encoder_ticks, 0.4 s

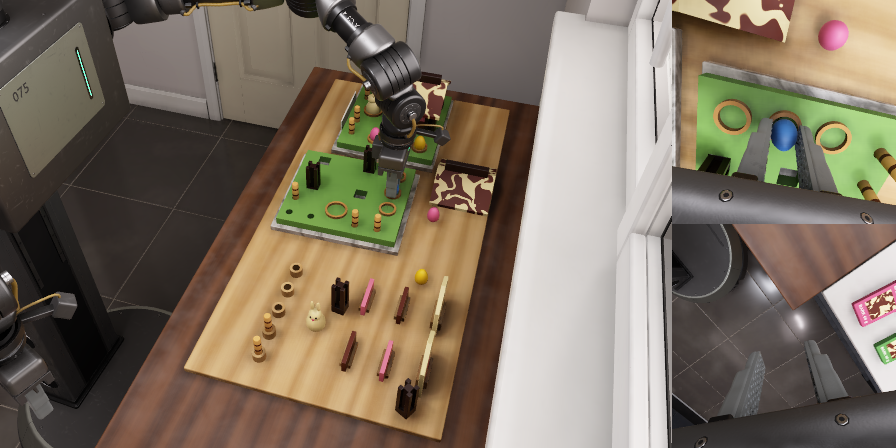R joints 143 67 -130 139 -83 20 -94, 339 -415 210, 0 0 -100, 94 -34 0, 40. L joints 98 22 -121 66 -67 18 -41, 639 281 61, 0 0 -100, 6 -100 0, 24. Torso joints 747. Camera 857 -702 1006, -22 65 -73, 94 33 0
3680,2811,570,3631,1103,2280,984,40,3168,2294,666,2794,1286,2256,1585,24,747

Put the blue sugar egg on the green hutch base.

3680,2810,570,3631,1103,2280,984,40,3164,2289,664,2782,1285,2265,1578,36,747
